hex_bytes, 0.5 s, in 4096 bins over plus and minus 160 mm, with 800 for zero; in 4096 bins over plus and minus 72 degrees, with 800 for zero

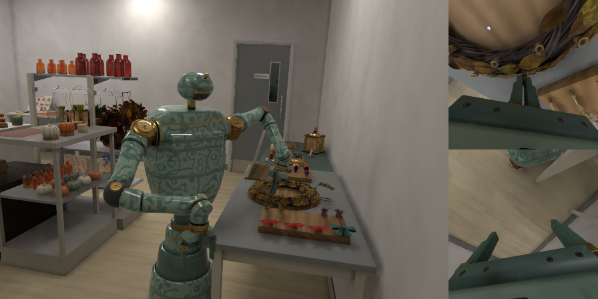R -67 654 1069, 0 100 0, 79 0 61, 110. L 292 602 1696, -24 96 -12, 44 0 -90, 6. Base. Camera 683, 1 22 98, 100 -4 0

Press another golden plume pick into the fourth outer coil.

800800800800800800000828804896800800800F47800800800
